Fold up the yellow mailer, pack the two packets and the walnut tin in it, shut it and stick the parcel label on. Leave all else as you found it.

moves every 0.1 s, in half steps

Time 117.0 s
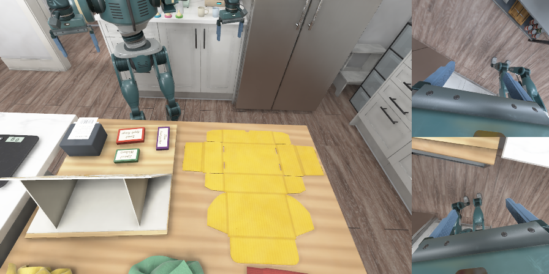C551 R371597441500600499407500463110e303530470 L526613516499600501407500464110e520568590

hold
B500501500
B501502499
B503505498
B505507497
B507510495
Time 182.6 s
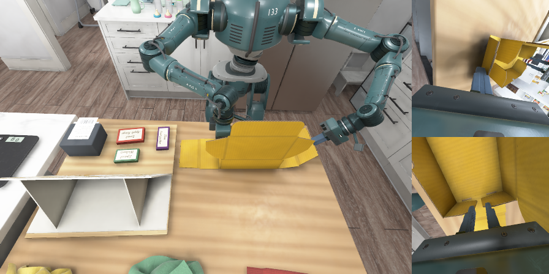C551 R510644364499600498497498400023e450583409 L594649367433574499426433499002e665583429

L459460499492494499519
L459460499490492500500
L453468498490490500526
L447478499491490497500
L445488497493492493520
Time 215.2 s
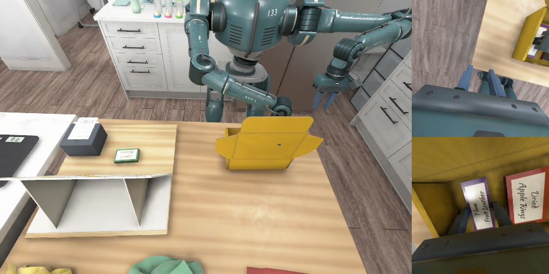C551 R558660364500599486400500498058e492590402 L607626394500599486400500498034e672566441

R500506500500500500500
R500500500
hold
hold
hold
R500454500e493470495
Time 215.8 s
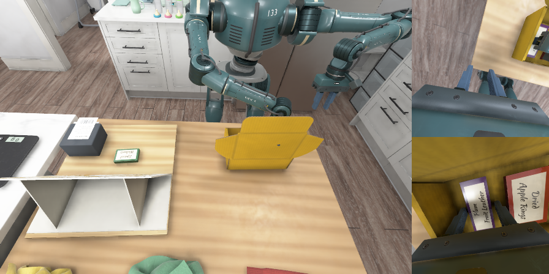C551 R558660364500599487400500498063e492591402 L607626394500599486400500498034e672566441

R500408502e488444490
R499390508e486438490
R493398517e481446493
R465418522500492502500
R433444523502482502500
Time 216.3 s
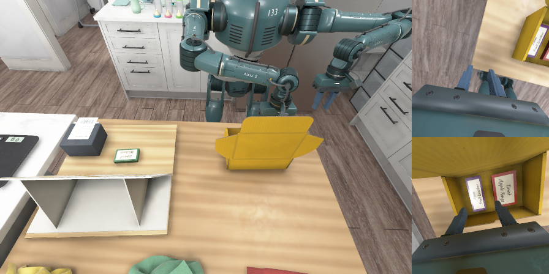C551 R553634368500599486400499494063e485576400 L608626394500599486400500498034e672566441

R412470517504470501500
R402488510505462503500
R398498507505462503500e404494520
R395500505503464504500e407490528
R395500504503464504500
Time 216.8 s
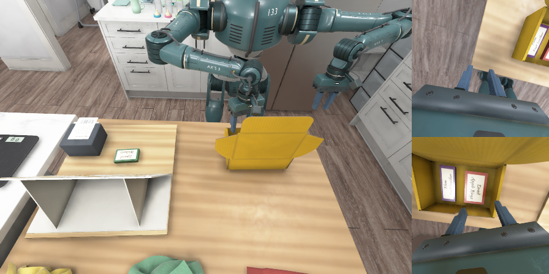C551 R526631371502599488408497461063e459573405 L607626394500599486400500498034e672565441

R395500504505462503500
R397498501505462503500
R398498499505464503500
R398498495505464503500
R397498493503462504500
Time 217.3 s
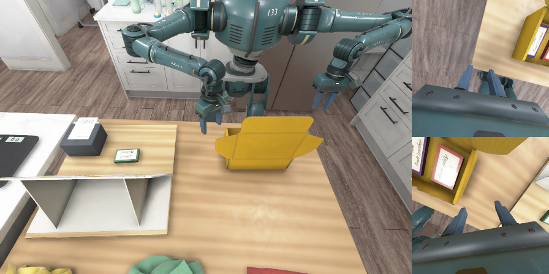C551 R498630370503600492427497432063e438574417 L607626394500599486400500498034e672566441

R397496491503460504500e447492547
R397494491505460503525
R398494487505462503500
R400496484503462504500
R398498485503464504500
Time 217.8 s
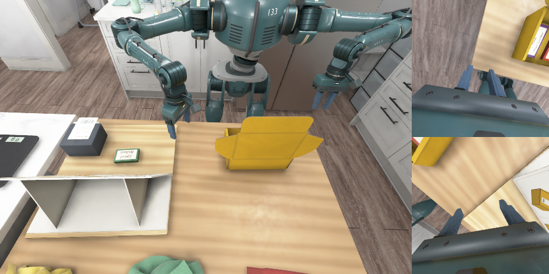C551 R470629367502600496456497410087e425573429 L607626394500599486400500498034e672565441

R398500483502464502500
R397502481502466502500
R399504479503468504500e489496516 Le500502500
R399504477503470504500e495494507
R398504475502470502500
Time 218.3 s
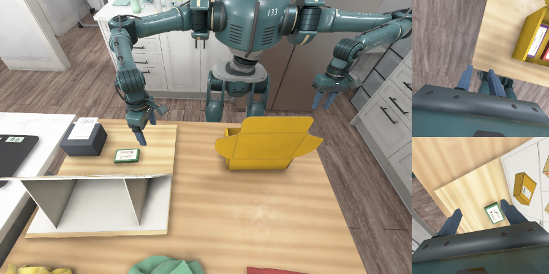C551 R442629362501600499485499401088e421573434 L607626394500599486400500498034e672566441

R401506476502466502500
R403510476501464504500
R415528478501472504500
R432544483500482502500
R462534490
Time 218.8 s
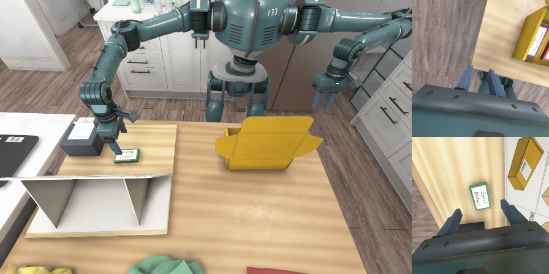C551 R420636357500600501509501400088e424576431 L607626394500599486400500498034e672566441

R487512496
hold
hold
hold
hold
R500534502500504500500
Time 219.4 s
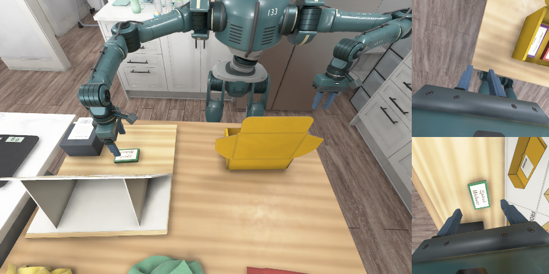C551 R419636356500600500509500400088e424577431 L607626394500599486400500498034e672566441

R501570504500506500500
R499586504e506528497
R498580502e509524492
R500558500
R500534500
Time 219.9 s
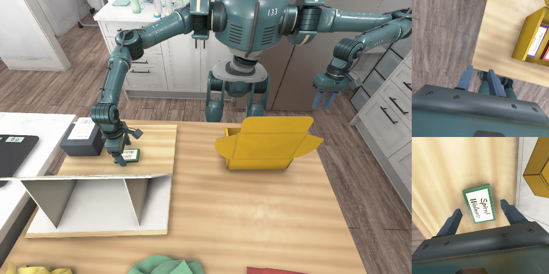C551 R419656357500600500507500400088e426584429 L607626394500599486400500498034e672566441

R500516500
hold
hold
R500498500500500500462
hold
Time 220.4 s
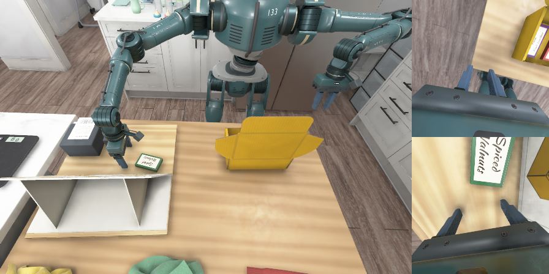C551 R419658357500600500507500400088e426585429 L607626394500599486400500498034e672566441

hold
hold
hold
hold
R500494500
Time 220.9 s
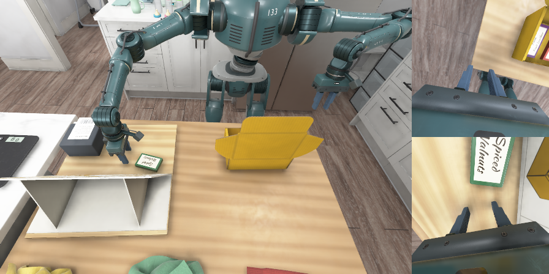C551 R419657357500600500507500400050e426585429 L607626394500599486400500498034e672566441

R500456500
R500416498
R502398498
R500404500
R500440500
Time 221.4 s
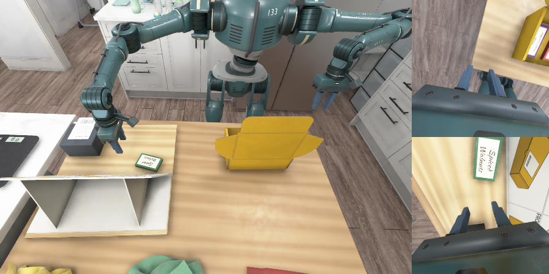C551 R419637357500600500507500400050e423577432 L607626394500599486400500498034e672566441

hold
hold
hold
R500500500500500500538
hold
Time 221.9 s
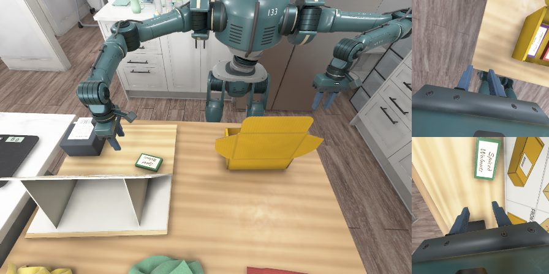C551 R419635357500600500507500400056e423576432 L607626394500599486400500498034e672566441

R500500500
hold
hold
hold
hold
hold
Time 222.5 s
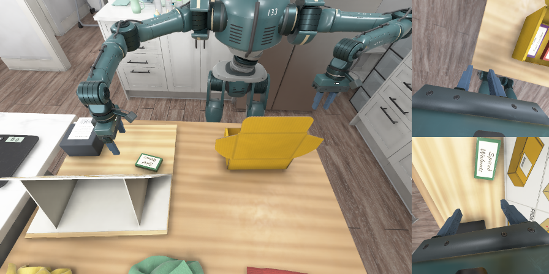C551 R419635357500600500507500400088e423576432 L607626394500599486400500498034e672566441

R506500499500516500522
R514502498498532498500
R518502497496536499500e496496503
R516502497498536498500e498494502
R516500497498536498500
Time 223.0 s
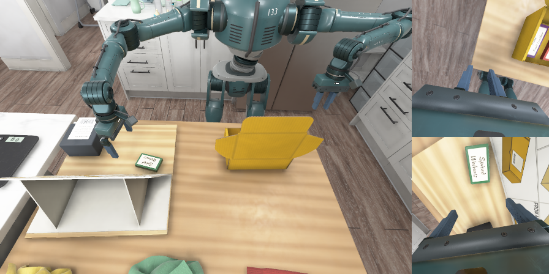C551 R422635356501600498482498402110e423576432 L607626394500599486400500498034e672566441

R515500495498536498500
R514500498498536498500
R516502497498536498500
R516502497496536499500
R516502497496534499500
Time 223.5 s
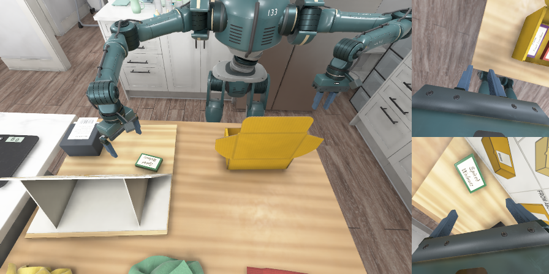C551 R427635355501600495449497414110e423576433 L607626394500599486400500498034e672566441

R516502497498534498500
R515502495498536498500
R515500495498536498500
R516500497498536498500e500492498
R516500497498536498500
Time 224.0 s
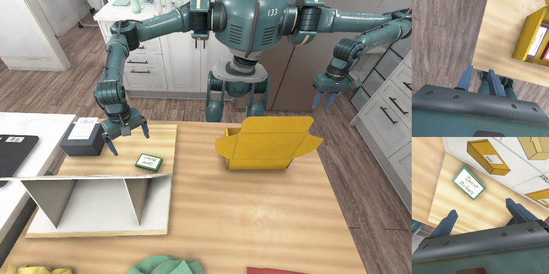C551 R431636355501600493423496436110e422576433 L607626394500599486400500498034e672566441

R516500497498536498500
R516502497496536499500
R516502497496536499500
R516502497498534498500
R516502497498534498500
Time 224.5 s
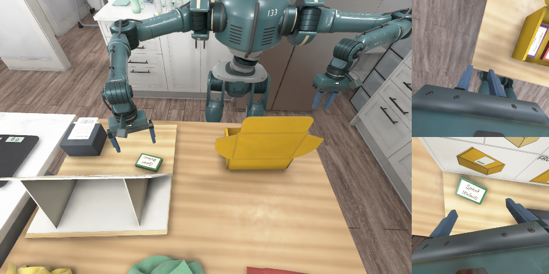C551 R435636354500599490406496465110e422576433 L607626394500599486400500498034e672566441

R516502497498536498500
R516500497498536498500
R516500497498536498500
R516502497498536498500
R515502495498536498500
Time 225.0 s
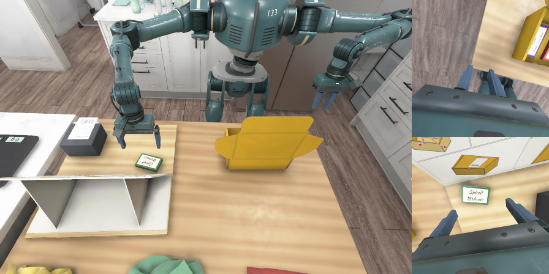C551 R439636353498599488400497499110e423577432 L607626394500599486400500498034e672566441

R515500495496536499500e503496495
R516500497496536499500e502492498
R514500498498532498500
R508502499500520498500
hold
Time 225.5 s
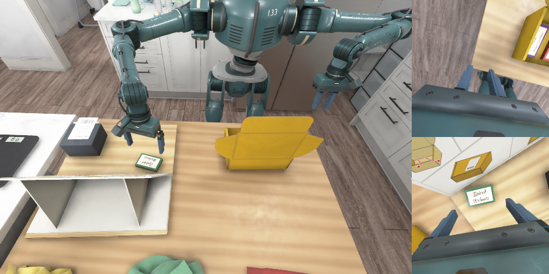C551 R443637352496599487404499527110e424576431 L607626394500599486400500498034e672566441

R500500500
hold
R500506500
R499534494
R498566486500498500500
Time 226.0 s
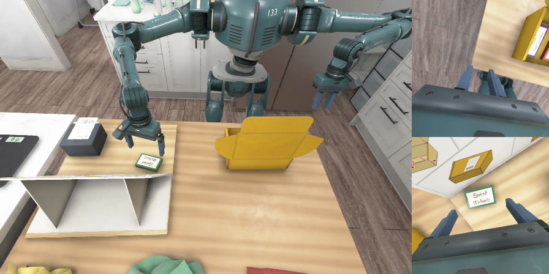C551 R443642351496599487404500528110e424577430 L607626394500599486400500498034e672566441

R497582484
R496580489
R497558492498498500500
R499536496
R500516498
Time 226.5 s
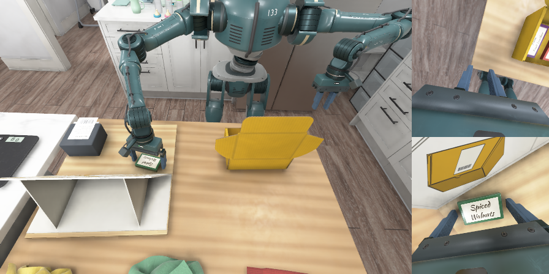C551 R442657349496599486404500526110e428585427 L607626394500599486400500498034e672566441

hold
hold
R500498500500500500472
hold
R500500500
hold
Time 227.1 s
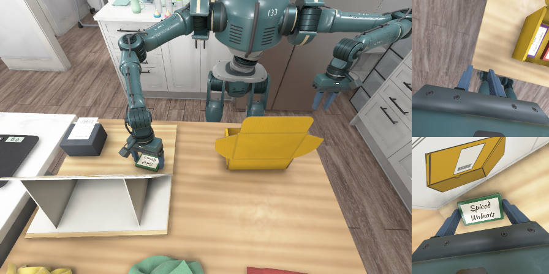C551 R442657349496599486404500526090e428585427 L607626394500599486400500498034e672566441

hold
hold
R500494500
R500458500500500500490e494476501
R500416498e490460504
R500394498e489456508
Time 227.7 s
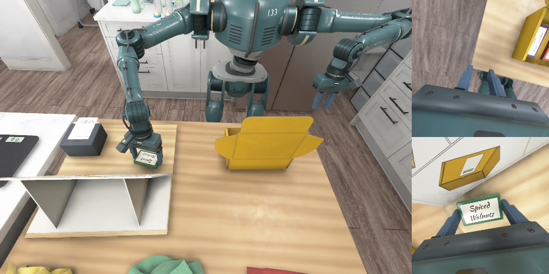C551 R442651348496599486404500526089e427581428 L607626394500599486400500498034e672566441

R502402500e494462501
R500442500
R500480500
hold
hold
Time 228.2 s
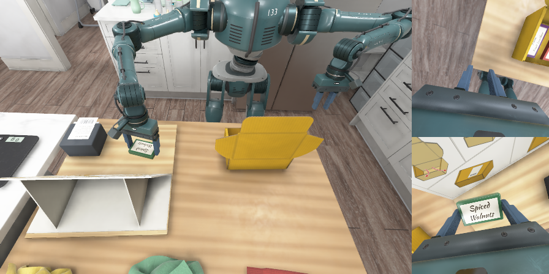C551 R442635349496599486404500526089e426575428 L607626394500599486400500498034e672566441

R527480506500498500500
R559464512500496500500
R582472519500494502500
R593492521500492500500
R597500522502492500500e515496483
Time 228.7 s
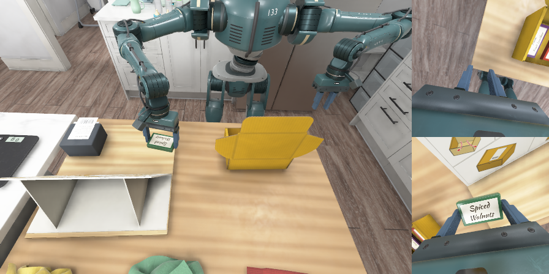C551 R461630353496599486402499521089e427574427 L607626394500599486400500498034e672566441

R599502524502492500500e521494478
R597500524500490500500e526494475
R597500524500490498500e528496473
R597500522500492498500
R599500522500492500500
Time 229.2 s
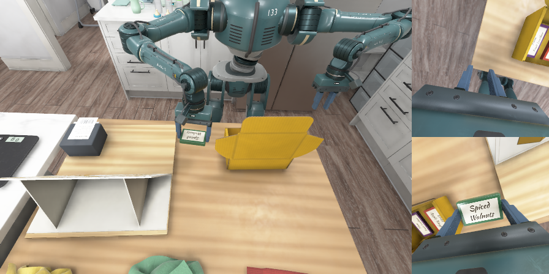C551 R485630358497599486401499514089e434573420 L607626394500599486400500498034e672566441

R599500522500490500500
R597500524500490500500
R595500524500492498500
R597500522500492498500e557496466
R599500522500492500500e567494464
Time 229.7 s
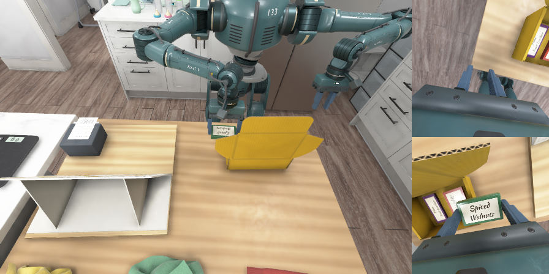C551 R515631365499599486400499505089e448573410 L607626394500599486400500498034e672566441

R599502522500490500500e568496468
R596508518500490498500
R589516511500492498500
R559546490500494500500
R528572471
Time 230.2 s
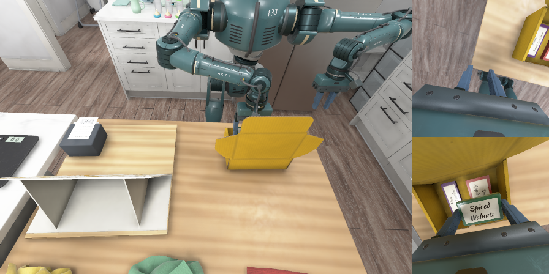C551 R536638366499599486400499498089e467576403 L608626394500599486400500498034e672566441

R508572474
R500558490
R497552496
R498550498e506520501
R498540498
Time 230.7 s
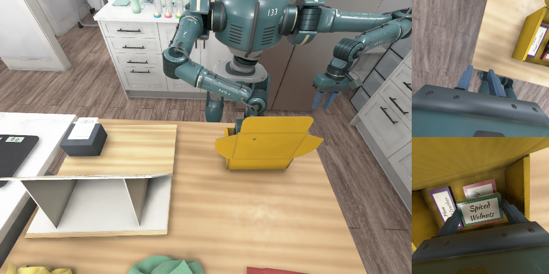C551 R536653364499599486400499498089e470584403 L607626394500599486400500498034e672566441

R500530500500500500514
R500516500
hold
hold
hold
hold
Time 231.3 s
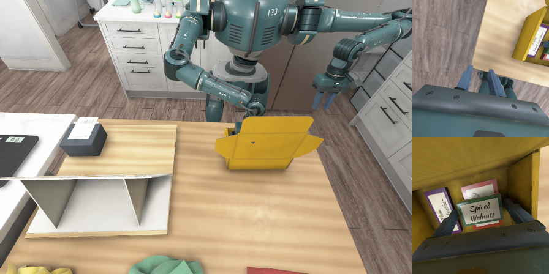C551 R536656363499599486400499498103e471586403 L607626394500599486400500498034e672566441

R500462500
R500424502
R500408510
R495414519e480454501
R478426526500498498500e463454506
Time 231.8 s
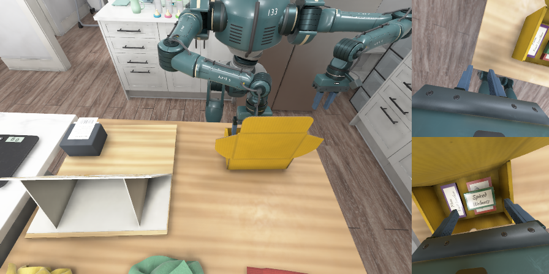C551 R536637366500599486400500498103e468578403 L607626394500599486400500498034e672566441

R458440529501492494500
R435460525500486490500
R420480522500484490500
R414490519500482488500
R420494518500484490500
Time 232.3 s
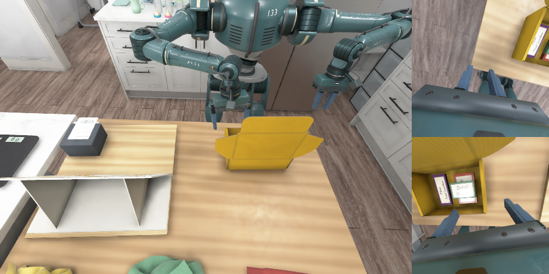C551 R519629372510598485401508485103e445574412 L607626394500599486400500498034e672566441

R451496510501490494500
R485500505
hold
hold
B499500501
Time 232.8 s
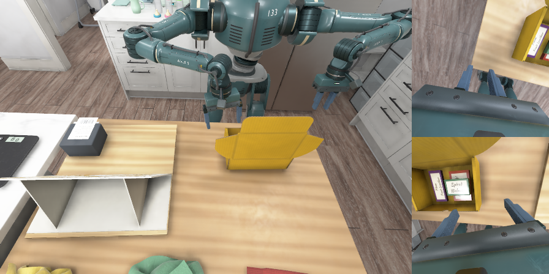C551 R512628374513598486402511481103e439575416 L607626394500599486400500498034e672566441

B491499510
B478497525
R501496504 B468495536
B470495534
B482497520
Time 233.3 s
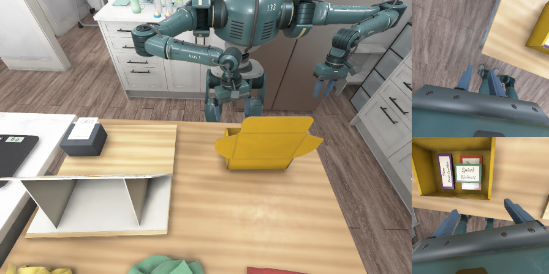C551 R522627385515598487405510472103e444575418 L615625414501599485401499489034e674566464

hold
hold
hold
hold
hold
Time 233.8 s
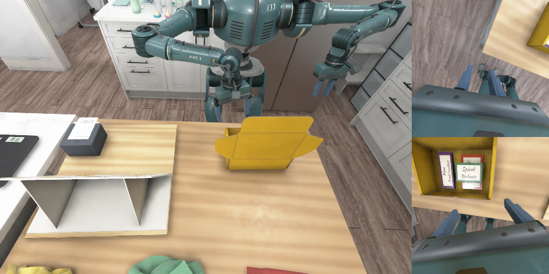C551 R522628384515598488405511472103e445575419 L615626414501599486401500489034e674566467

hold
R484490476493478493460 L490494465493524505500
R468480453485458484460 L480486432484548513500
R460476442483450481460 L476482419482556515500
R462478444483450481460 L478482419482558515500
